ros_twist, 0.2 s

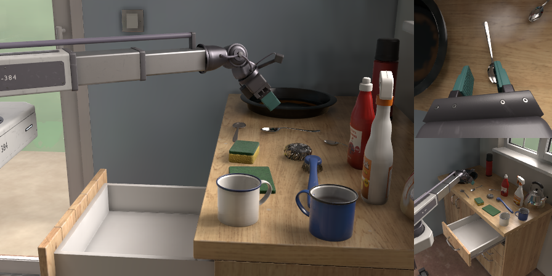R 802 364 1003, 64 11 -76, 16 -99 0, 43. Base. Camera 672 -1179 1382, -4 95 -31, 100 4 0

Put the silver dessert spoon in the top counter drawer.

twist: {linear: {x: 0.000, y: 0.000, z: -0.099}, angular: {x: 0.00, y: 0.00, z: 0.00}}
gripper: {position: 0.043}
cmd_vel: {linear: {x: 0.000, y: 0.000}, angular: {z: 0.00}}
